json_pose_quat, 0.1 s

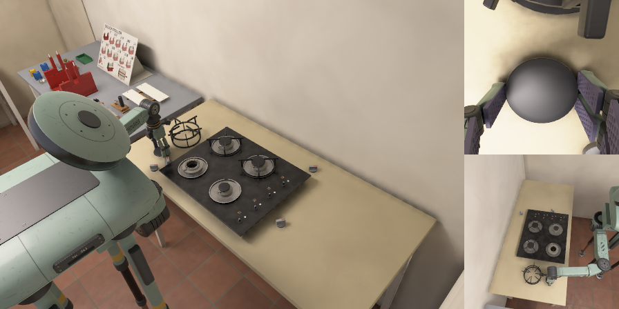R 559 466 839, -1 0 -100, 1 -100 0, 72. Base. Camera -51 -806 1972, 48 58 -66, 72 -69 -8
{"arm": {"position": [0.559, 0.466, 0.839], "rotation": [0.001, -1.000, -0.004, 0.003], "gripper": 0.072}, "base": [0.000, 0.000, 0.000]}

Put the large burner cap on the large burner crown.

{"arm": {"gripper": 0.062}}
